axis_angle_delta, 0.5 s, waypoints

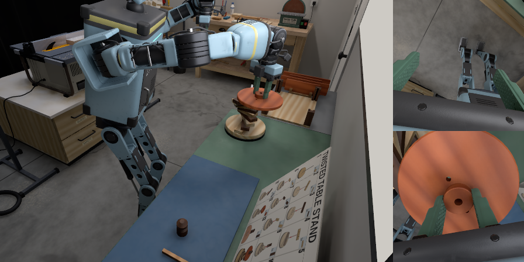R 569 -169 272, -1 0 -100, 69 -72 0, 38. L 305 238 350, 1 0 -100, 0 -100 0, 110. Base. Camera 422 -1058 687, -9 82 -57, 99 13 3

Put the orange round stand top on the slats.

right position: -2.0 14.8 0.0; rotation: -0.82 -0.57 -0.04 2.1; gripper: 2.9
left position: 0.0 0.0 0.1; rotation: -0.35 -0.93 -0.09 0.1
base: 0.0 0.0 0.0
